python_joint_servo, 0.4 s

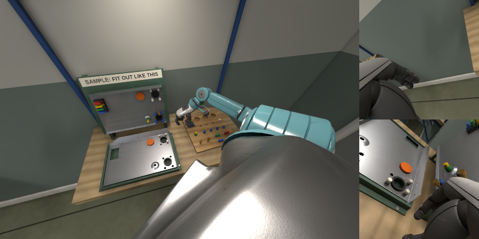R joints -7 54 11 95 82 -66 -50, 380 -440 100, 0 1 -100, 74 67 1, 17, tips 15 25 125, 15 69 125, 7 44 74. L joints 11 65 -5 144 49 -88 49, 362 302 255, 0 0 -100, -100 0 0, 96, tips 15 12 123, 21 -106 124, 4 -106 125. Torso joints 436. Base. Head -50 46. Camera 83 -62 634, 45 -53 -72, -76 -65 0
right.servo_j([-0.130, 0.942, 0.196, 1.660, 1.439, -1.153, -0.873])
right.gripper.move(0.017)
right.move_thumb(0.015, 0.025, 0.125)
right.move_index(0.015, 0.069, 0.125)
right.move_middle(0.007, 0.044, 0.074)
left.servo_j([0.185, 1.141, -0.088, 2.511, 0.850, -1.538, 0.858])
left.gripper.move(0.096)
left.move_thumb(0.015, 0.012, 0.123)
left.move_index(0.021, -0.106, 0.124)
left.move_middle(0.004, -0.106, 0.125)
torso.move(0.436)
base.move(0.000, 0.000, 0.000)
head.move(-0.869, 0.804)

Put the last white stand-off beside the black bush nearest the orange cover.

right.servo_j([-0.370, 0.934, 0.494, 1.570, 1.511, -1.146, -0.949])
right.move_thumb(0.015, 0.025, 0.124)
right.move_middle(0.006, 0.044, 0.073)
left.servo_j([0.186, 1.140, -0.090, 2.511, 0.848, -1.540, 0.858])
